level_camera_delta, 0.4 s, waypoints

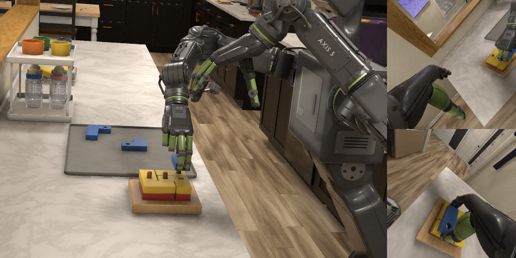R 14 527 1552, 0 100 0, 15 0 -99, 73, tips 15 3 125, 23 91 125, 6 91 125, -10 43 56, -22 42 51. L 90 290 1257, 0 100 1, 99 0 -14, 96, tips 15 12 123, 21 -106 124, 4 -106 125, -13 -107 122, -28 -104 102. Base. Camera 1555, 2 28 96, 100 -9 0

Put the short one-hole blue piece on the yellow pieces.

R500509501501501499485t501522499i499488500m500489499r500500500l501500500 L500500500 B500500500
